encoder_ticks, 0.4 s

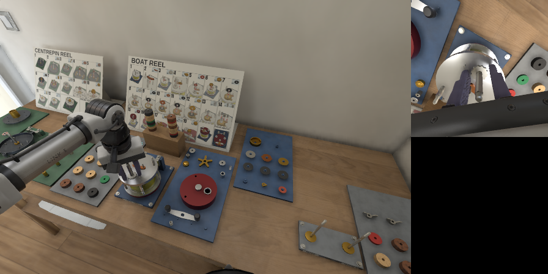R joints -108 102 91 113 -101 -84 -46, 525 355 108, 0 0 -100, -67 74 -1, 33. Torso joints 645. Base. Head 18 43. Camera 249 26 602, 70 23 -68, 31 -95 0
818,3208,3082,3329,900,1088,1523,33,645,0,0,2048,2253,2536

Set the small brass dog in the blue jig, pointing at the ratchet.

816,3218,3062,3325,883,1073,1526,33,645,0,0,2048,2252,2537
